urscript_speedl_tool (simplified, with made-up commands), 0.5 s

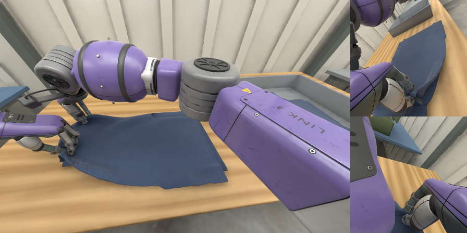R -323 289 291, 0 100 0, -84 0 55, 2, tips 16 39 124, 22 55 125, 5 56 124, -13 53 122. L -302 288 172, -1 100 0, -81 -1 -58, 0, tips 16 -44 122, 28 -56 126, 5 -57 125, -12 -52 122. Base. Head -9 43. Camera 1150, 0 68 73, 100 0 0

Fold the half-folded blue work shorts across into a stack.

right: speedl(in_tool([-0.025, -0.027, -0.061, 0.00, 0.00, 0.00]), a=5)
right: rq_move(255)
right: set_thumb([0.000, 0.000, 0.000])
right: set_index([0.000, 0.000, 0.000])
right: set_middle([0.000, 0.000, 0.000])
right: set_ring([0.000, -0.002, -0.001])
left: speedl(in_tool([0.016, -0.032, -0.062, 0.00, 0.00, 0.00]), a=5)
left: rq_move(255)
left: set_thumb([0.000, -0.003, 0.000])
left: set_index([0.000, 0.000, 0.000])
left: set_middle([0.000, 0.000, 0.000])
left: set_ring([0.000, 0.002, 0.000])
set_base([0.000, 0.000, 0.000])
set_head([0.00, 0.00])
